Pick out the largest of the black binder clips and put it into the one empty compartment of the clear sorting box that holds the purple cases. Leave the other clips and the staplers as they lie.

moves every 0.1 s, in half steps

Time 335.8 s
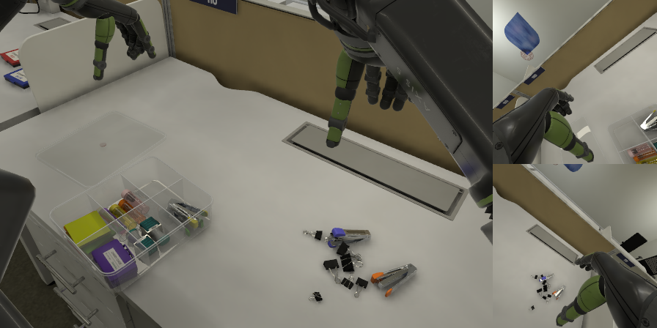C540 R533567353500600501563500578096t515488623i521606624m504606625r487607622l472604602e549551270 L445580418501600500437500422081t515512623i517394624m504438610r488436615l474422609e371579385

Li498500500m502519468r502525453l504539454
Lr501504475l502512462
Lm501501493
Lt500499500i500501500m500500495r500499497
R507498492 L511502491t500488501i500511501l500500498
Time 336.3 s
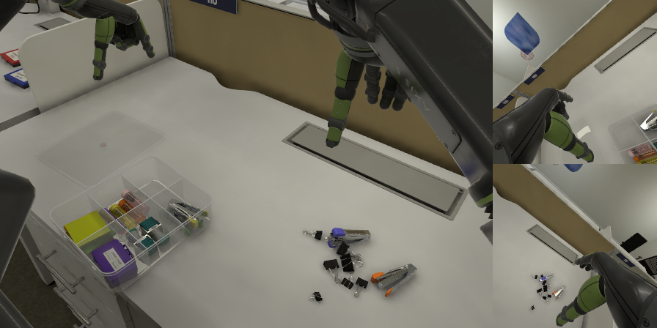C540 R533567353500600501563500578096t515488623i521606624m504606625r487607622l472604602e549551271 L445580418501600500437500422071t515512623i516395624m506457576r490460567l479461561e371579385

R515496484 L526508483t500488501
R526494477 L545514476499504502500t500485501i500515501
R532492472 L560518468499506502500t500487500i500514500
R535492469 L571524461499510504500t500487500i500513500
R535490469 L578528457497516503500t500493500i500506500l501500499
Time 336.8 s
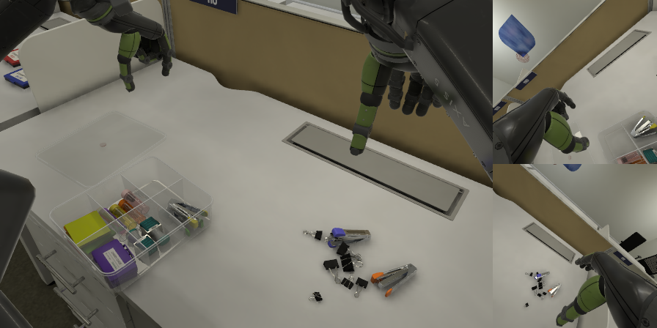C540 R540566348500600501563500578096t515488623i521606624m504606625r487607622l472604602e552552265 L458585411499600499434499425040t515491624i516417625m506456574r490460566l478461560e378578388

R533490468 L583530457496518505500t501483499i501516499m500500497r500500497l501500497
R533492468 L585532455496520505500t500496500i500505500m500500499r500500499l501500500e563494513
R535492469 L585530455496520505500t501486498i501514498m500500498r500500498l500500498e566494510
R532492470 L583530457496520505500t499506500i499493500m500500502r500500502l500500501e568498509
R532490470 L585532457496520505500l500500501e574500506
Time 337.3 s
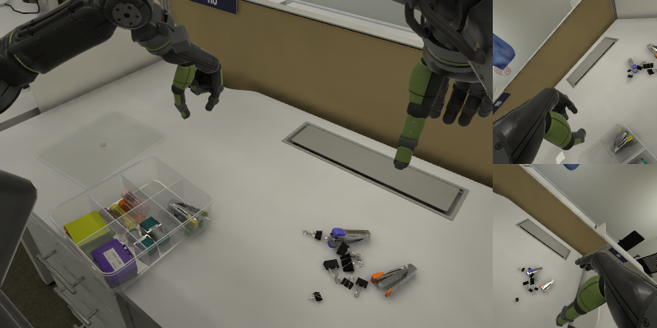C540 R550564340500600501563500578096t515488623i521606624m504606625r487607622l472604602e555555258 L481595400493600496421492439020t516478623i516430624m506456573r490460564l479461558e396578391

R532490472 L585530457496520505500
R529492473 L583532457494522505500
R524492476 L583530457494520505500
R519494481 L583530457496520505500
R513494485 L583532457496520505500
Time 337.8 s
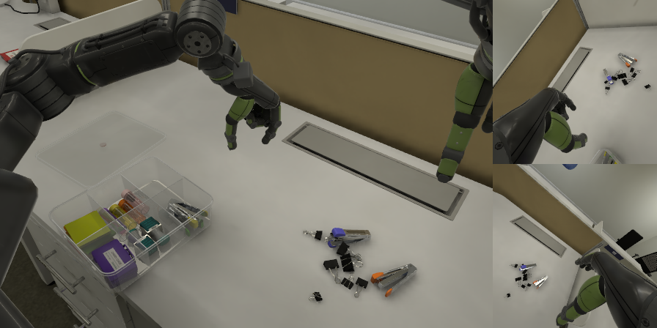C540 R557562334500600501563500578096t515488623i521606624m504606625r487607622l472604602e557556252 L502603389487599494412485454033t515486624i515420625m506456574r490460566l479461560e418579390

R509496490 L583532457496520505500e582504477
L583530457496520505500e584504472
L582528459496520505500e584508465
L583532457496520505500e584512459
L583532457496520505500e587510450
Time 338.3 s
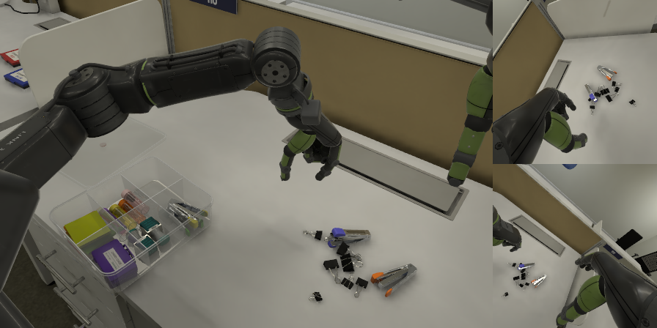C540 R559562333500600500563500577096t515488623i521606624m504606625r487607622l472604602e557557251 L528613376478597493406477475033t515487624i515420625m506456574r490460566l479461560e442581381

L583530457497520503500
L580534458497518503500e584504432
L580536460497516503500e584500417
L570538465499510502500
L555546473500504500500
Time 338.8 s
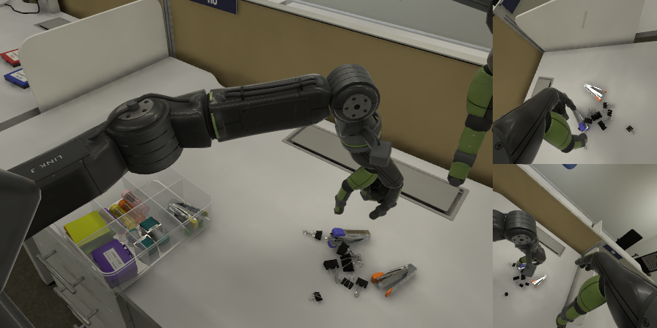C540 R559562332500600501563500577096t515488623i521606624m504606625r487607622l472604602e557557251 L550623364472596494405472491033t515487624i515420625m506456574r490460566l479461560e465583361

L532550485
L510546495
L497530501
L496510501501500498500
L496498499
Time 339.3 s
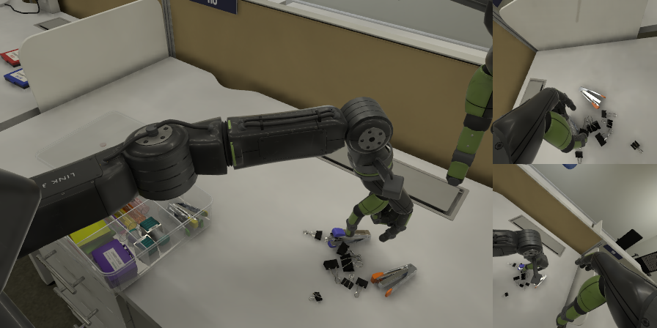C540 R559562333500600500563500577096t515488623i521606624m504606625r487607622l472604602e557557251 L554634362472596494404472491033t515487624i515420625m506456574r490460566l479461560e469588356

hold
hold
hold
R496496501
R494494500 L494496500
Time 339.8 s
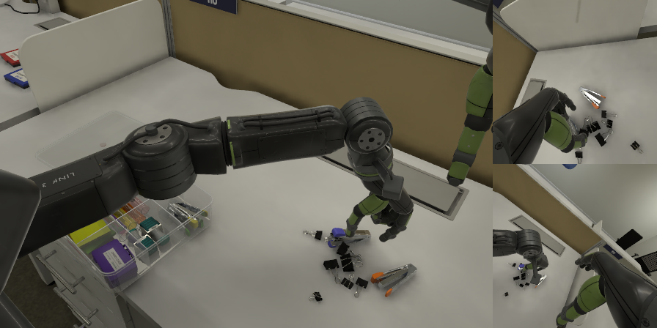C540 R559562333500600500563500577096t515488623i521606624m504606625r487607622l472604602e557557251 L554633362473596494404472491033t515487624i515420625m506456574r490460566l479461560e469588357

hold
hold
hold
L495516494
L493534489
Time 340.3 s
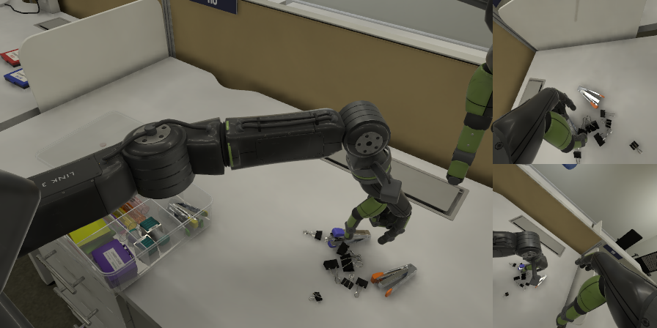C540 R559562332500600501563500577096t515488623i521606624m504606625r487607622l472604602e557556252 L554636361473596494404472491033t515487624i515420625m506456574r490460566l479461560e468589358

L490542491
R496498501 L490542493
L491540495
L492532498
L494524498
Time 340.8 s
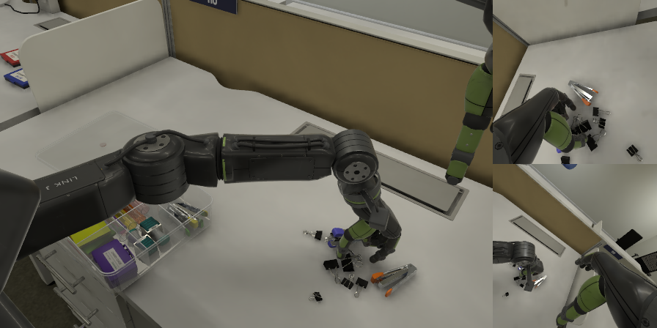C540 R558562333500600501563500577096t515488623i521606624m504606625r487607622l472604602e557556252 L552647360473596494404472491033t515487624i515420625m506456574r490460566l479461560e466596362

L496516499
hold
Li500499501
Li500498501
L494504500
hold
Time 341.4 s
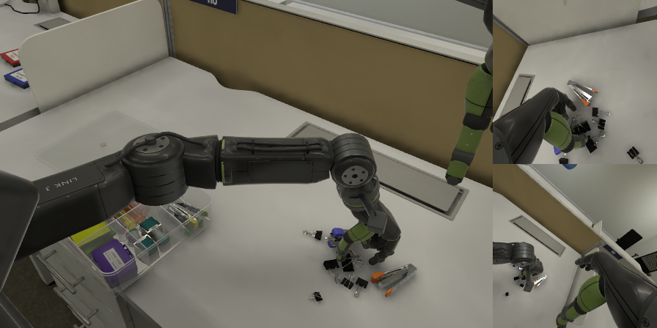C540 R558562333500600501563500577096t515488623i521606624m504606625r487607622l472604602e557556252 L552648360474596494404473491033t515487624i515422625m506456574r490460566l479461560e465597362

hold
L496498499t500495500i499504500
L496494499i500505500
L498492499t500495500e504486495
L497490501t500496500i500505500e501486496
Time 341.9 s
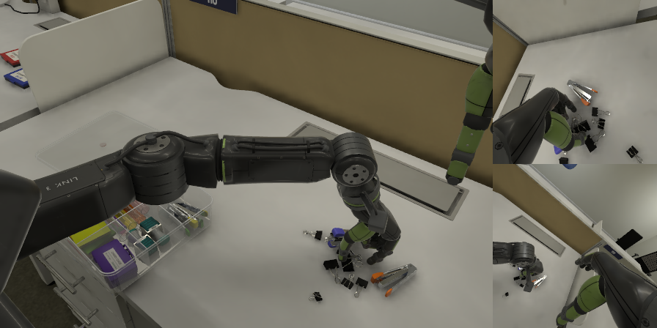C540 R559562333500600500563500577096t515488623i521606624m504606625r487607622l472604602e557556252 L552647360473596494404472491027t515482624i515425625m506456574r490460566l479461560e466595362

L496490501t500496500i500505500e501494498
L496492501i500505500e500498500
Lt500496500i500505500e501500498
Lt500496500i500505500
Lt500496500i500505500
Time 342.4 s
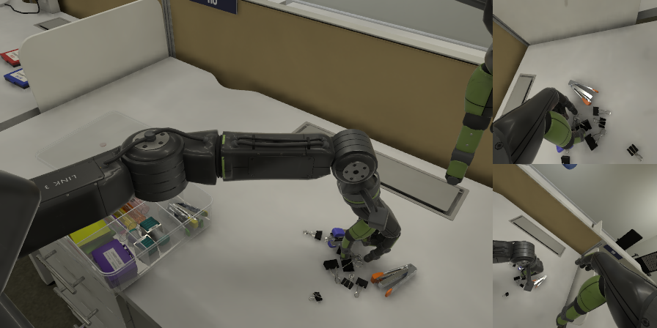C540 R558562333500600501563500577096t515488623i521606624m504606625r487607622l472604602e557556252 L552646360473596494404472491019t515478624i515431625m506456574r490460566l479461560e466595362

Lt500496500i500505500
Lt500496500i500505500
Lt500496500i500505500
Lt500496500i501506500
Lt500496500i501506500
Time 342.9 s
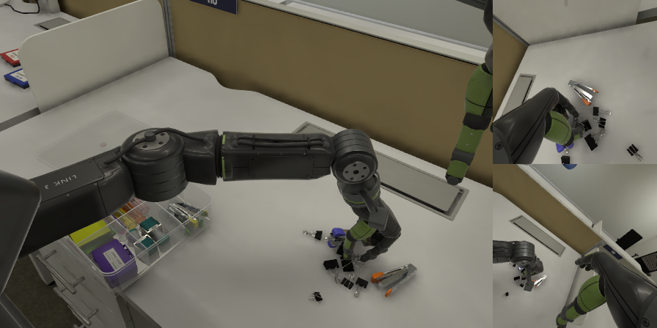C540 R558562333500600501563500577096t515488623i521606624m504606625r487607622l472604602e557556252 L552646360473596494404472491009t515472624i516440626m506456574r490460566l479461560e466595362

Lt500496500i501506500
Lt500496500i500506500
Lt500496500i501506500
Lt500496500
Lt500496500
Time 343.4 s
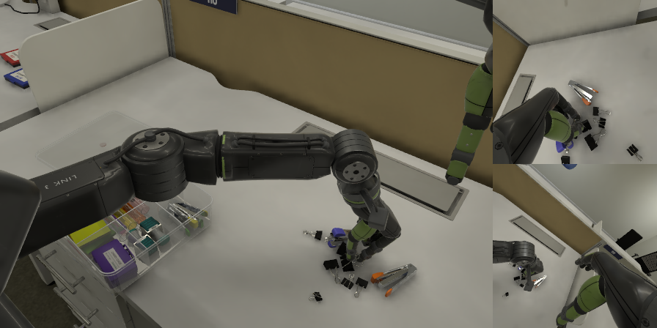C540 R558562333500600501563500577096t515488623i521606624m504606625r487607622l472604602e557556252 L552646360473596494404472491000t515466624i517448626m506456574r490460566l479461560e466595362

L496496499t500495500i500501500
L496490499t500496499i500504499
L498484499t501493497i501509497m500500497r500500497l500500498
L498478499t501492497i502512496l501500497
L498472499i501508497m500500497r500500497
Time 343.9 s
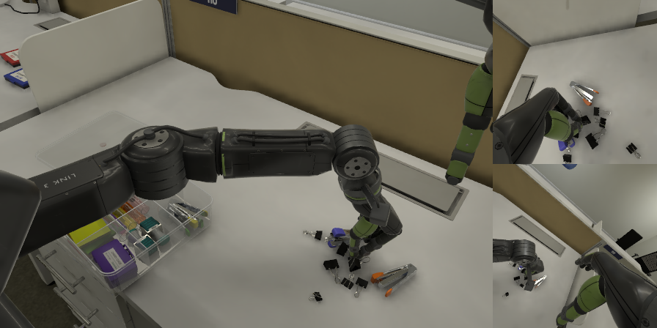C540 R558562333500600500563500577096t515488623i521606624m504606625r487607622l472604602e557556252 L552643360473596494404472491000t515462624i518454624m506456572r490460564l479461558e466593362

L498466499t501489497i501509496m500500497r500500497l501499497
L498460499m500500497r500500497
L496460499m500500497l500500498
L496466499m500500497r500500497l500500498
L497480501m500500497l500500498
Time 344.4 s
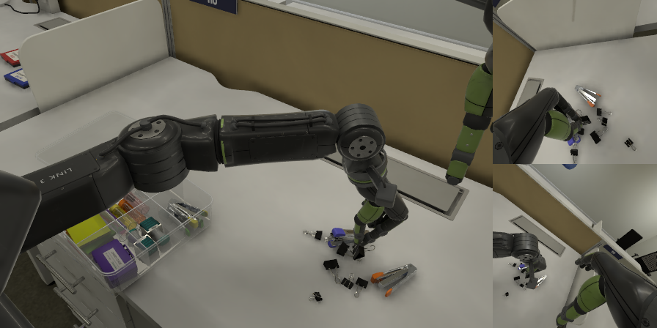C540 R558562333500600501563500577096t515488623i521606624m504606625r487607622l472604602e557556252 L552634360473596494404472491000t515461624i517454624m506456568r490460560l479460554e466589361

L498492499m500500497r500499497l500499498
hold
Lm500500497r500499498l500499498
L496496501
L491482503
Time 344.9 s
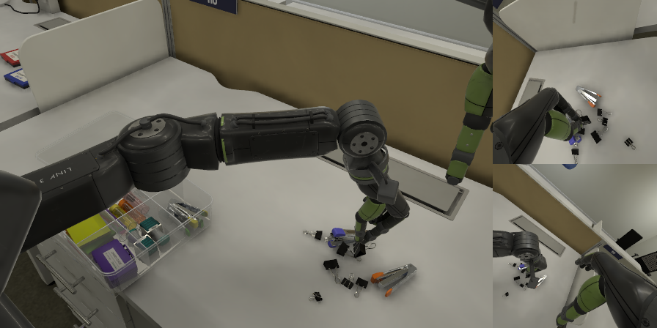C540 R558562333500600501563500577096t515488623i521606624m504606625r487607622l472604602e557556252 L552633360473596494404472491000t515461624i517454624m506456563r490459557l478459551e466588361

L484466505m500499499r499499499l500499499
L472450508501502498500
L462442513499506497500e465466533
L443450520499512496500
L425464527499514496500
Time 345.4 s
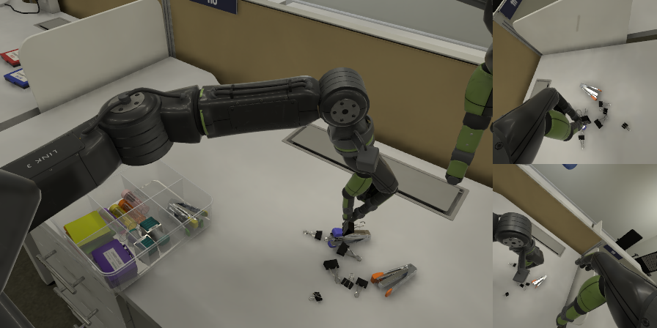C540 R558562333500600501563500577096t515488623i521606624m504606625r487607622l472604602e557556252 L544621363475597496403475496000t515461624i517454624m506455562r490458556l478458551e457582370

L412480533499516496500
L410492535499518496500
L410498533497518495500e412512554
L408498532498518493500t502489497r500499500
L408498532500518494500
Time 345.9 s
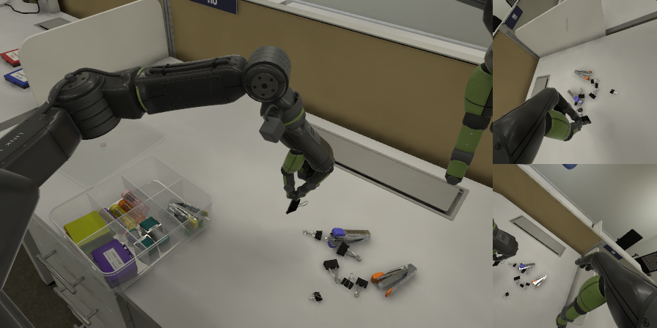C540 R558562333500600500563500577096t515488623i521606624m504606625r487607622l472604602e557556251 L522619372479598499403479510000t515461624i517454624m506455562r490458556l478458551e433584387

L408498534499518496500
L410498535499518496500
L410500535499518496500e411516518
L410498535499518496500e410514512
L410498533499516496500e412516506
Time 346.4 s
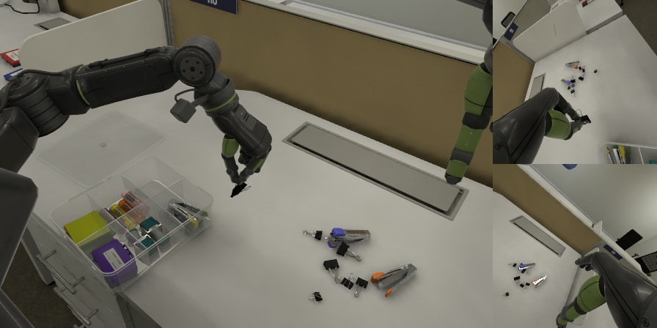C540 R558562333500600501563500577096t515488623i521606624m504606625r487607622l472604602e557556251 L495619383486599502405485528000t515460624i517453624m506455562r490457556l478458551e408589393

L412498533500516494500e416518501
L412498535500518494500e418512495
L410498533499518496500
L410498533499518496500
L412498533499516496500
